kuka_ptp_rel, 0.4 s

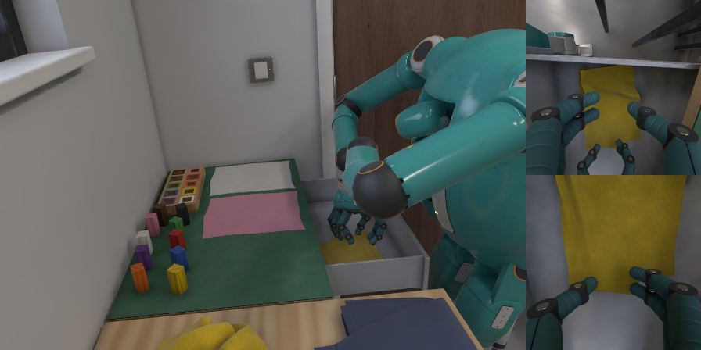R joints 46 51 -73 122 49 -82 75, 281 -162 719, 1 -1 -100, 99 11 1, 40, tips 0 -29 146, 12 28 147, -12 28 147. L joints 76 29 -85 116 -113 82 104, 286 4 804, 1 0 -100, 100 0 1, 34, tips 0 26 145, 12 -25 147, -12 -25 147. Torso joints 483. Base. Camera 522 912 1415, 0 -91 -41, -99 5 -10

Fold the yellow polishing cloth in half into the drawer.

R: PTP_REL {A1 -1.05, A2 -0.48, A3 -0.87, A4 -1.49, A5 -1.77, A6 1.55, A7 -1.06}
R: GRIP(40.4)
L: GRIP(35.0)
